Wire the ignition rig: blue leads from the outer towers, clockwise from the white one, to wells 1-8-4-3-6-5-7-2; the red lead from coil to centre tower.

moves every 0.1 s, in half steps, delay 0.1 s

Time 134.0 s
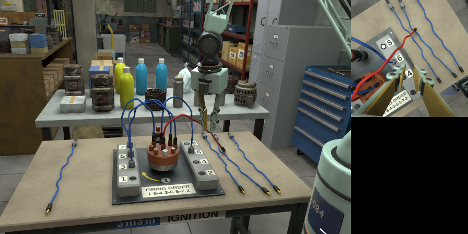C521 R538608524506599511586500449024e563413486

R549504550485512510500
R548506549486512508500
R545510554485512510500
R547518560484514512500
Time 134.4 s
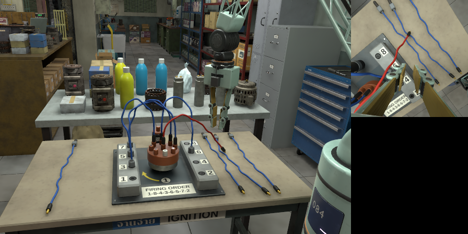C521 R549608534500600500581500442024e576414499

R550524570484514515500
R550532577482516516500
R548538584481518518500
R545548587480518520500
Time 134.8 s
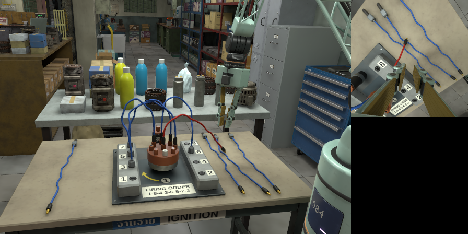C521 R559613549489599487575500434024e588421517

R542562586482518519500
R535570574488514517500
R513570543496510511500
R497560512501506504500
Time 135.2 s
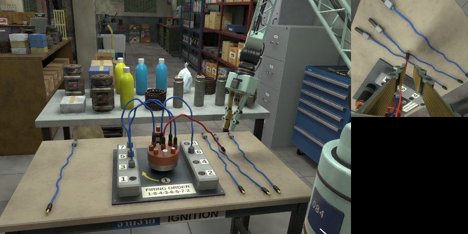C521 R567625566474593475567498425024e602438539

R493534498
hold
hold
hold
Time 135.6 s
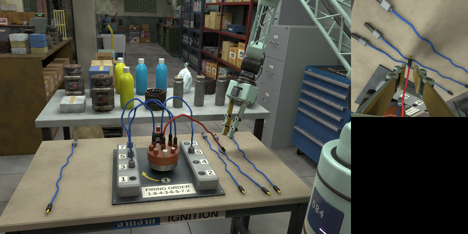C521 R567633568472593475565499424024e602445545

hold
R492524493498500501500
R485550487
R479566483498500501500
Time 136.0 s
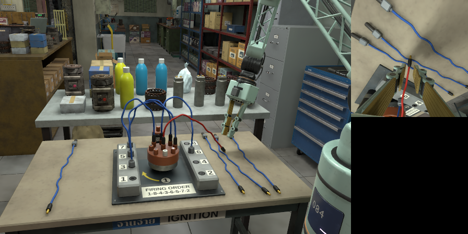C521 R567634567472593476565500424024e602446546

R478560482500500503500
R483550485
R488540491
R495518494
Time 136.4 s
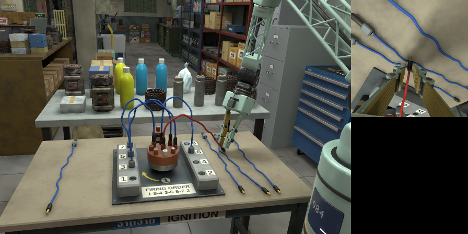C521 R563647564471592474565499424024e597456552

hold
R500500500
R500500500500500500476
hold
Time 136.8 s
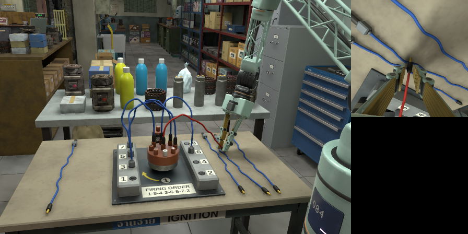C521 R562649563470592475565500424024e596458553

hold
hold
hold
hold
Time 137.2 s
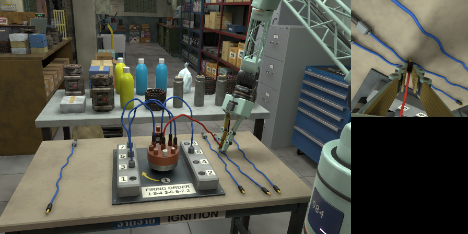C521 R562649563470592474565500424014e596458553

hold
hold
R502472503
R502442509
R487414515497502505500
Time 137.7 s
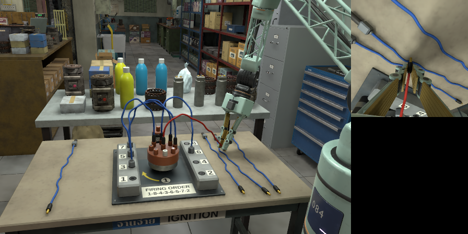C521 R562646564470592475565500424013e597457552

R464408518490502510500
R439412523482502516500
R422418523480504523500
R411430526478506527500
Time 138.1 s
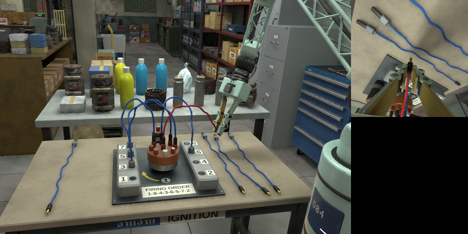C521 R553627568464588470563499423013e598446545

R407432524479506529500
R404434524481506530500
R402436521481506530500
R400440515481506530500
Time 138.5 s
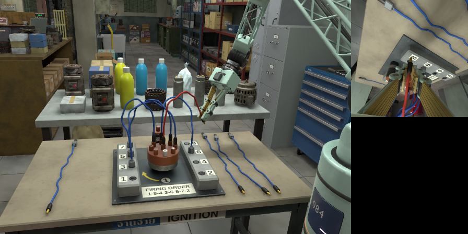C521 R534613572450576460561498421013e596448546

R395446506481508530500
R393454490482508532500
R390466477482508532500
R390484464481508530500
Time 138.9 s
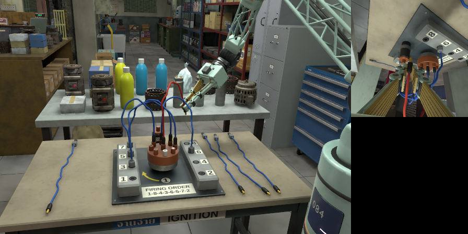C521 R513602572436561453558499419013e590453548

R397506456481508528500
R407530453486506524500
R425546457492504516500
R444548465496504508500
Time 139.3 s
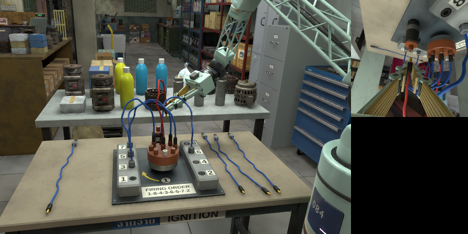C521 R493604564426545450556499417013e580463550

R462540474
R482522486
R493510495
R500500500500500500500
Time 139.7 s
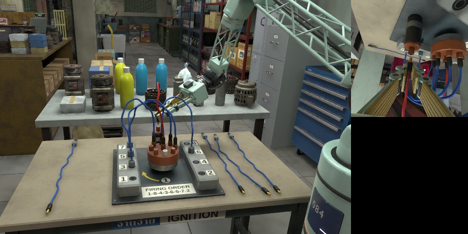C521 R486611559424542450555499416013e573471552

hold
hold
R500506500
R500514503500500503500
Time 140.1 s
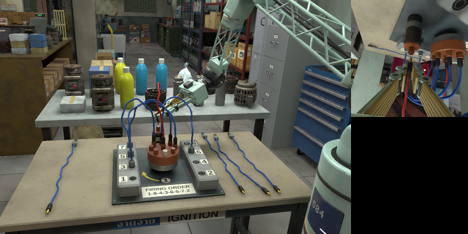C521 R486611559424542450555499416013e573471552

R500518503
R501518502
R502518499
R500518500
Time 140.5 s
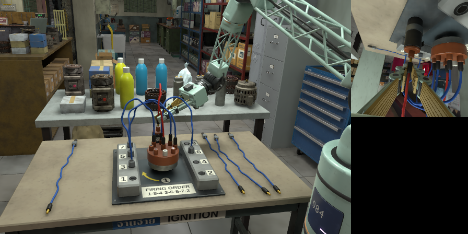C521 R486614560424541450555500417013e573474553

R499518498500500497500
R496520498502500496500
R495520497503500495500
R495522497
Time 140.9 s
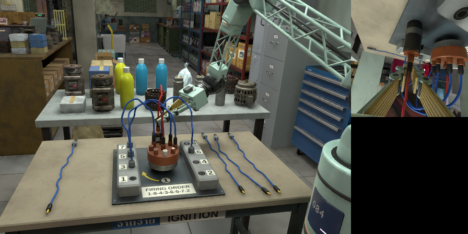C521 R486617560424542450555499417013e572476554

R495518497
R496516498
R499508498502502499500
R500498500500502500500
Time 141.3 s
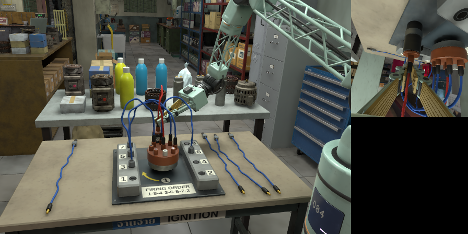C521 R486618560425542450555500417013e572477554

R500496500498500501500
hold
hold
hold
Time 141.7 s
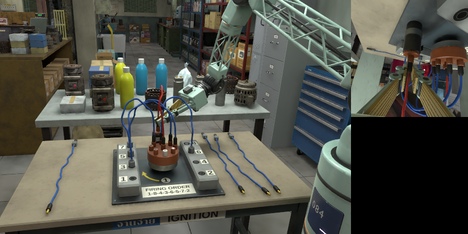C521 R486618560425542449555499417013e572477554

R500496500500500503510
hold
hold
R500498500500500500500
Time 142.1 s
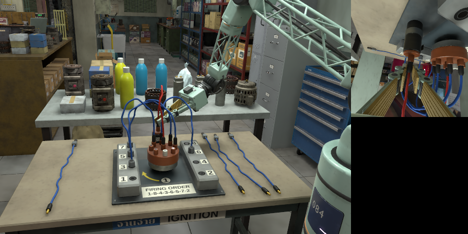C521 R486617560424541449555500417023e572477554

R500502500
hold
R512492506
R530478519
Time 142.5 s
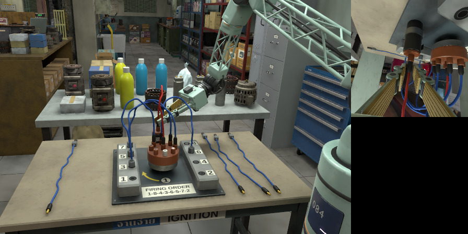C521 R486617560424541450555500417024e572476554

R554460534
R571448546
R588450548
R600464546
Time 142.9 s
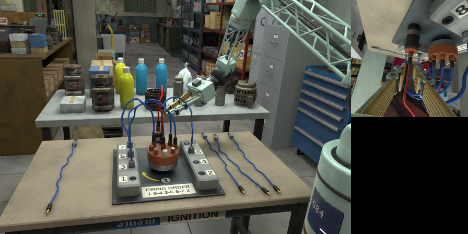C521 R498608567424541450555500416024e581471555

R603488524499496498500
R601512487499490498500
R589526451500480497500
R574532426502466496500
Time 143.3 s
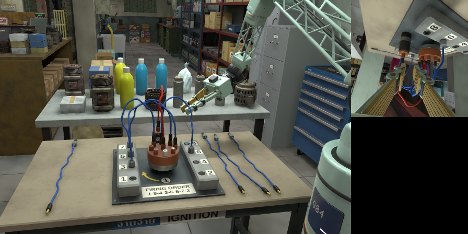C521 R519607569426542448557500418024e596467558

R562532413503458495500
R554532410503454495500
R552530408503454495500
R552530408505454493500
